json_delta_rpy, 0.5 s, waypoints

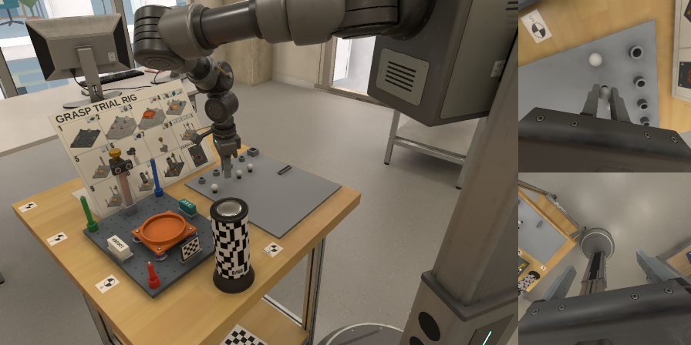R 329 -202 489, 0 0 -100, 0 -100 0, 110. L 441 401 57, 0 0 -100, 100 -2 0, 20. Base. Camera -428 604 601, 80 -28 -53, -34 -94 -1

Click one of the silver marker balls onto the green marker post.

{"right": {"position": {"x": 0.3, "y": 0.2, "z": 0.0}, "rotation": {"roll": 0.0, "pitch": -0.1, "yaw": 0.0}}, "left": {"position": {"x": -2.7, "y": 3.4, "z": 12.4}, "grip": 0.00}, "base": {"forward": 0.0, "left": 0.1, "turn_left": 0.0}}
